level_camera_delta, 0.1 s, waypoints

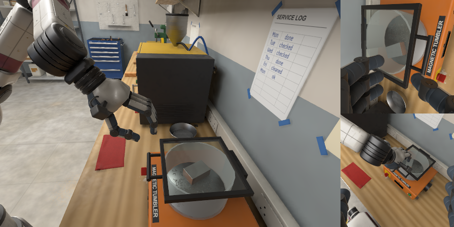R -263 -33 165, 55 61 56, 79 -17 -59, 126, tips 0 -75 145, 23 74 147, 0 74 147, -23 74 147. L -58 246 330, 63 78 4, -77 63 -12, 36, tips 0 28 144, 23 -26 146, 0 -26 146, -23 -26 146. Camera 575, 2 51 86, 100 -4 0

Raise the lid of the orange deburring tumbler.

R500500501 L507508493504501498501t500501500i500499500m500499500r500499500
